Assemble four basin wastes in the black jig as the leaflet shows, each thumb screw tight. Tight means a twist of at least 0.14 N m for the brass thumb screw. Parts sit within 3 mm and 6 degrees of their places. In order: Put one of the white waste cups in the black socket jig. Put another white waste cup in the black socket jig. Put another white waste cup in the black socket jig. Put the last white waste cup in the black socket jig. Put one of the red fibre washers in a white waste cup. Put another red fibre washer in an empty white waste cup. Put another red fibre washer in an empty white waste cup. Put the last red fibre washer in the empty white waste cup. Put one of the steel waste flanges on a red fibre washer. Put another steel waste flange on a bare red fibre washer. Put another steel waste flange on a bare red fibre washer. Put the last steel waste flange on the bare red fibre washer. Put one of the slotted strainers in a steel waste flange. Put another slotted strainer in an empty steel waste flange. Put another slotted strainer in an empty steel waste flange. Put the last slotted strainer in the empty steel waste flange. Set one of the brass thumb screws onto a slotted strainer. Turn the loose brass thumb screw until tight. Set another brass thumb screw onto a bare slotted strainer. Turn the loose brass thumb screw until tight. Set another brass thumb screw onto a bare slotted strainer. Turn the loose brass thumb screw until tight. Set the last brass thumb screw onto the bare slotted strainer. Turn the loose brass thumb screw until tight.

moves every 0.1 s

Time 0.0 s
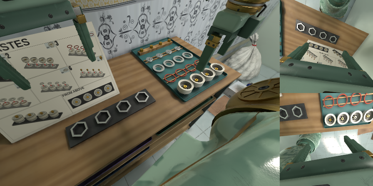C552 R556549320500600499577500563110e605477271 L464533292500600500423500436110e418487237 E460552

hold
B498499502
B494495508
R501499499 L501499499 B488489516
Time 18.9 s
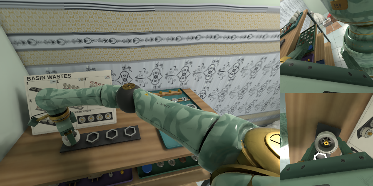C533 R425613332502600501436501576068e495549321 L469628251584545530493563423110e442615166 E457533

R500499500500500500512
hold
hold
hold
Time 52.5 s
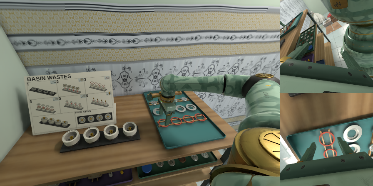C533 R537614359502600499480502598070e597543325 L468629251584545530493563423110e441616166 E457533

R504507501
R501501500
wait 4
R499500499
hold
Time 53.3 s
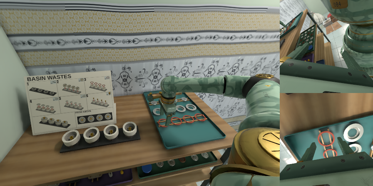C533 R537615359502600499481501598070e597543325 L468629251584545530493563423110e441616166 E457533

hold
hold
R500507499501500499500
R500514499
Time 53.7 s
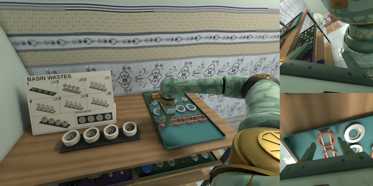C533 R537616359503600499481501598070e597544325 L468629251584545530493563423110e441616166 E457533

R500514500
R500510500
R500505500
hold
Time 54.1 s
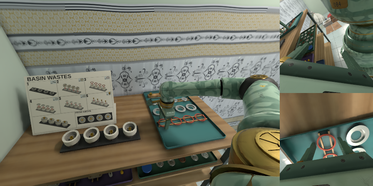C533 R537621359503600500481501598070e596545326 L468629251584545530493563423110e442616166 E457533

hold
R501500499500500500486
hold
R500499500
hold
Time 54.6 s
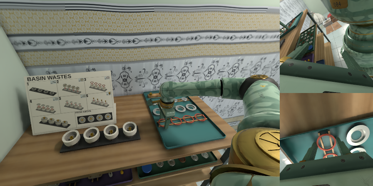C533 R537621359503600500481501598061e596545326 L468629251584545530493563423110e441616166 E457533

hold
R500500499500500500495
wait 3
R499488500
R496476499
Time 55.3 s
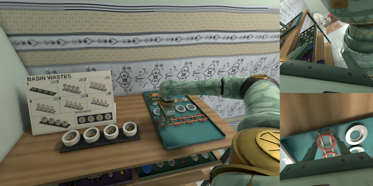C533 R537618359503600500481501598061e596544325 L468629251584545530493563423110e441616166 E457533

R485468495500499501500
R472465492
R460471490499498500500e475496518
R453481488499498499500
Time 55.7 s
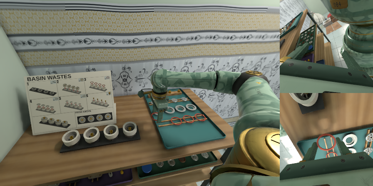C533 R523605356502600500479501598061e591543329 L468629251584545530493563423110e441615166 E457533

R450490487500498499500
R449496486500498500500
R449498486500497501500
R449499486
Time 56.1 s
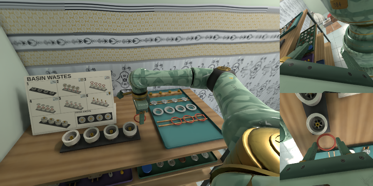C533 R501603351503600500475501597061e573542338 L468629251584545530493563423110e442616166 E457533

R448499486500498501500
R448499486500497500500
R449500486
R449500486501498501500
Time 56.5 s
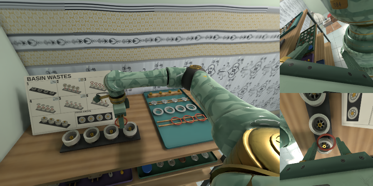C533 R481603346504600500473501596061e551542342 L468629251584545530493563423110e442616166 E457533

R449500486501497501500
R449499486500497501500
R448499486500498501500
R448500487500498501500
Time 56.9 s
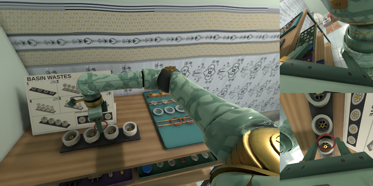C533 R455603339504600501469500595061e529543340 L468629251584545530493563423110e442616166 E457533

R449500487501498501500
R449500487501498501500
R449500487501498501500
R451502487501497501500
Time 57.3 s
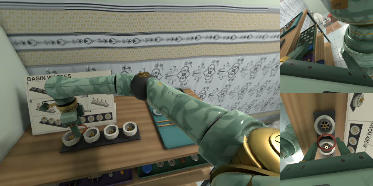C533 R433603334504600502466500594061e506544330 L468629251584545529493563423110e442616166 E457533

R464507491
R478512495
R491509499
R498503500
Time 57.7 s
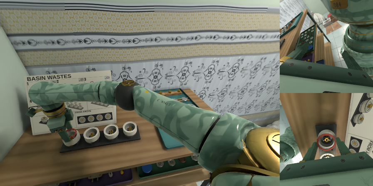C533 R424606332503600503464499593061e494546321 L468629251584545530493563423110e442616166 E457533

hold
hold
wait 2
R501500501
hold
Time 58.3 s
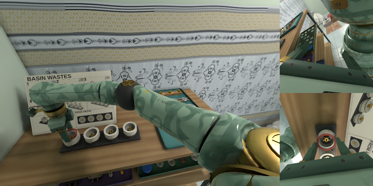C533 R424606332503600503465499593061e495547321 L468629251584545530493563423110e442616166 E457533

hold
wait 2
R501501500
R501503500500500501500
R501505499
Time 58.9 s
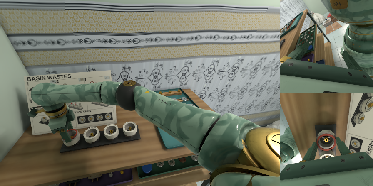C533 R425607332502600503465498593061e495547322 L468629251584545530493563423110e442616166 E457533

R501504499
R500502500
R500501500
hold
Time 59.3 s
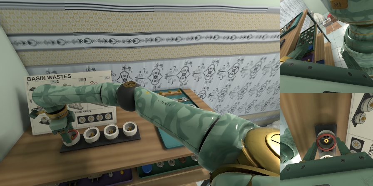C533 R425609332502600502465498593061e495548322 L468629251584545530493563423110e442616166 E457533

hold
hold
R500499500500500500510
hold
hold
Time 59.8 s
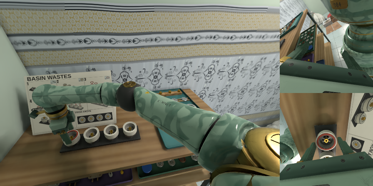C533 R425609332502600502465498593071e495548322 L468629251584545530493563423110e442616166 E457533

hold
R502494500
R507484501
R518479504
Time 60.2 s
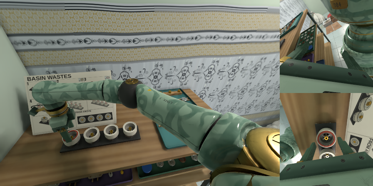C533 R427604333502600503464498593071e497546323 L468629251584545530493563423110e442616166 E457533

R536485509500501500500e536487528
R548493512500502500500
R554498513499502499500
R554499513499502499500
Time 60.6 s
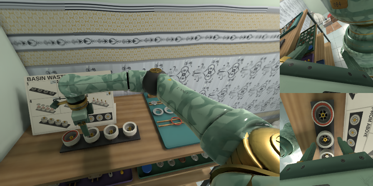C533 R447602337502600502467498594071e516543335 L468629251584545530493563423110e442616166 E457533

R553500513499502499500
R554500513499502499500
R554500514499502499500
R554501514500502499500
